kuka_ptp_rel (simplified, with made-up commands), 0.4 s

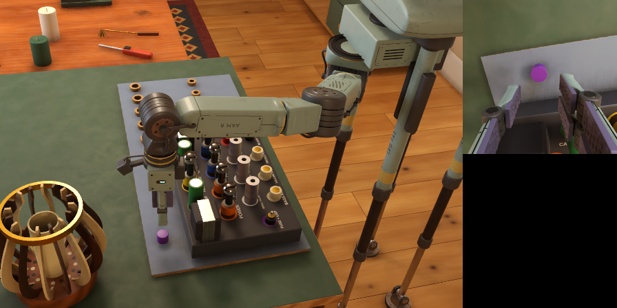R joints -60 109 92 56 73 99 12, 778 328 107, 0 0 -100, -15 -99 0, 42. Torso joints 550. Base. Camera 881 1125 952, -22 -73 -65, -97 24 6

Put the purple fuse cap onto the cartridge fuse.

PTP_REL {A1 -0.66, A2 -2.22, A3 1.07, A4 2.40, A5 1.11, A6 -2.71, A7 -1.17}
